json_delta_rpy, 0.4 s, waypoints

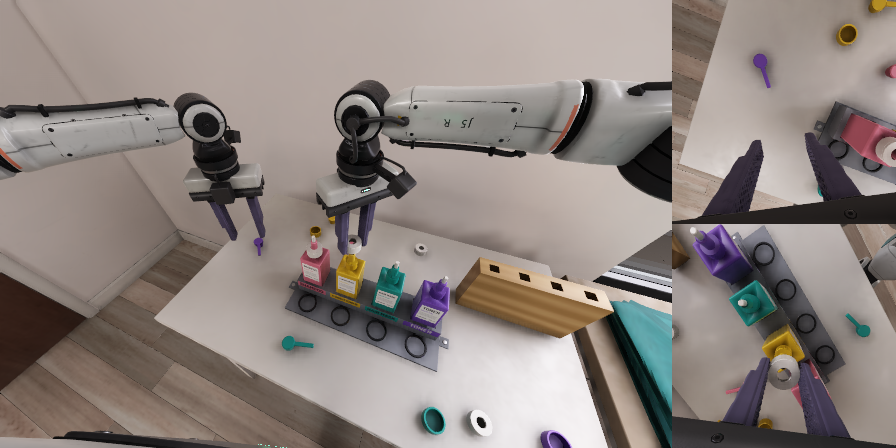R 458 3 227, 0 0 -100, -54 84 0, 37. L 491 250 199, 0 0 -100, 23 -97 0, 54. Base. Camera 151 8 586, 71 7 -70, 10 -100 0

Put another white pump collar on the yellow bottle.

{"right": {"position": {"x": 0.0, "y": -1.6, "z": -40.9}, "grip": 0.26}, "left": {"position": {"x": 0.1, "y": -0.1, "z": -0.2}}, "base": {"forward": -0.1, "left": 0.0, "turn_left": 0.0}}
